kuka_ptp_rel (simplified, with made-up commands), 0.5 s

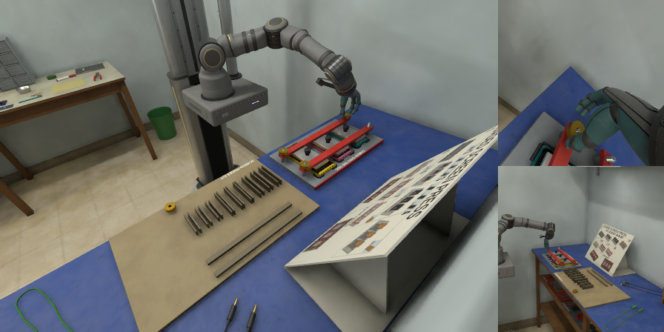R joints -66 78 -75 80 -68 -83 78, 498 303 839, 0 0 -100, 10 100 0, 42, tips 6 8 104, 20 62 105, 5 62 105. Torso joints 519. Base. Camera 947 -442 1288, -65 41 -64, 59 80 -9

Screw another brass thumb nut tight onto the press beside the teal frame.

PTP_REL {A1 6.31, A2 0.73, A3 0.99, A4 -6.49, A5 -0.93, A6 -0.39, A7 0.56}
GRIP(32.9)
SET_thumb({thumb_x -0.5, thumb_y -0.5, thumb_z -0.2})
